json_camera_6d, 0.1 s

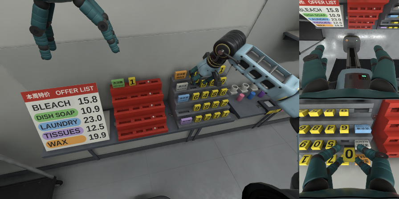R 226 -96 609, -7 32 95, -98 15 -13, 35, tips 19 -26 131, 19 26 131, -19 21 132, -19 -22 132. L -140 -113 273, 0 66 75, 98 -15 13, 112, tips 19 66 131, 19 -66 131, -19 -66 131, -19 66 131. Base. Head -11 49. Camera 1451, 0 -66 -75
{"right": {"position": [0.226, -0.096, 0.609], "rotation": [0.184, 0.936, -0.299, -0.980, 0.152, -0.126], "gripper": 0.035, "thumb": [0.019, -0.026, 0.131], "index": [0.019, 0.026, 0.131], "middle": [-0.019, 0.021, 0.132], "ring": [-0.019, -0.022, 0.132]}, "left": {"position": [-0.140, -0.113, 0.273], "rotation": [-0.201, -0.736, 0.646, 0.980, -0.151, 0.133], "gripper": 0.112, "thumb": [0.019, 0.066, 0.131], "index": [0.019, -0.066, 0.131], "middle": [-0.019, -0.066, 0.131], "ring": [-0.019, 0.066, 0.131]}, "base": [0.000, 0.000, 0.000], "head": [-0.201, 0.849]}

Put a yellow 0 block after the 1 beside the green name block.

{"right": {"position": [0.164, -0.099, 0.590], "rotation": [0.185, 0.935, -0.303, -0.980, 0.153, -0.128], "gripper": 0.036, "thumb": [0.019, -0.026, 0.131], "index": [0.019, 0.026, 0.131], "middle": [-0.019, 0.007, 0.127], "ring": [-0.019, -0.008, 0.128]}, "left": {"position": [-0.141, -0.113, 0.274], "rotation": [-0.201, -0.737, 0.645, 0.980, -0.152, 0.131], "gripper": 0.112, "thumb": [0.019, 0.066, 0.131], "index": [0.019, -0.066, 0.131], "middle": [-0.019, -0.066, 0.131], "ring": [-0.019, 0.066, 0.131]}, "base": [0.000, 0.000, 0.000], "head": [-0.200, 0.847]}
